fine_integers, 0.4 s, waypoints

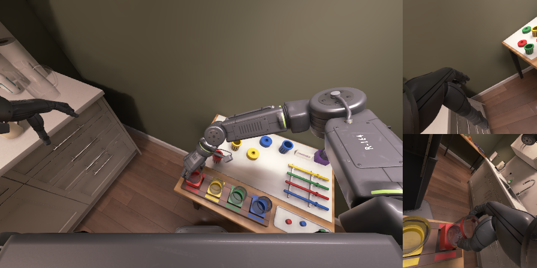R 345 26 982, 0 0 -100, -55 83 0, 47, tips 13 11 105, 21 70 105, 5 71 105, -9 36 47, -18 35 43. L 387 392 1218, 0 0 -100, -97 26 0, 81, tips 13 10 103, 18 -89 104, 3 -90 105, -11 -90 102, -24 -88 86. Base. Head 0 55. Camera 125 2 1560, 57 0 -82, 0 -100 0
34530,2605,98192,9062,-30047,-33,4693,1296,1120,10463,2063,7017,10530,506,7129,10510,-855,3583,4693,-1839,3488,4296,38661,39178,121788,19123,-24909,-55,8060,1265,1037,10330,1773,-8905,10425,337,-8955,10524,-1054,-9011,10210,-2367,-8789,8573,0,0,0,4,9602

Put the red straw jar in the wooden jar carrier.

34661,2384,97107,8681,-30207,147,3206,1739,4898,9166,1841,5030,10231,486,5207,9998,-864,3603,4674,-1807,3493,4307,38672,39166,121791,19122,-24908,-58,8060,1266,1037,10330,1773,-8906,10425,337,-8955,10524,-1054,-9011,10210,-2367,-8789,8573,-1,9,1,8,9601
